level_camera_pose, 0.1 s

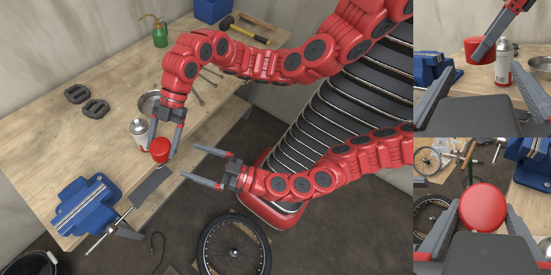R -112 490 255, -26 76 -59, -92 0 40, 59. L -24 496 228, -94 0 33, 33 -1 94, 80. Camera 654, 3 85 52, 100 -4 0
R472623314474576441408500540059 L494624307406500533533499594080

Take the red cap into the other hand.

R473624313475576441408500539053 L494625307406500533533500594080
